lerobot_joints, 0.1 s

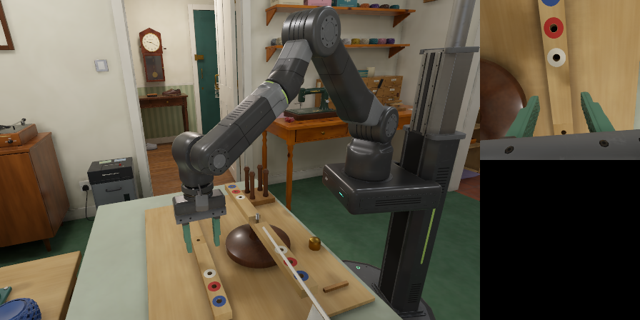R joints -34 60 60 3 59 -72, 621 308 76, -1 4 -100, 97 25 0, 54. Torso joints 451. Base. Camera 569 852 470, -7 -94 -33, -100 8 -3
{"j1.pos": -33.8, "j2.pos": 60.3, "j3.pos": 60.0, "j4.pos": 2.7, "j5.pos": 58.9, "j6.pos": -72.0, "grip.pos": 49, "t1.pos": 451.1, "forward.pos": 0.0, "left.pos": 0.0, "turn_left.pos": 0.0}

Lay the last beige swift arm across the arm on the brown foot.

{"j1.pos": -31.6, "j2.pos": 59.4, "j3.pos": 61.9, "j4.pos": 0.4, "j5.pos": 58.3, "j6.pos": -73.0, "grip.pos": 49, "t1.pos": 451.1, "forward.pos": 0.1, "left.pos": 0.1, "turn_left.pos": 0.0}
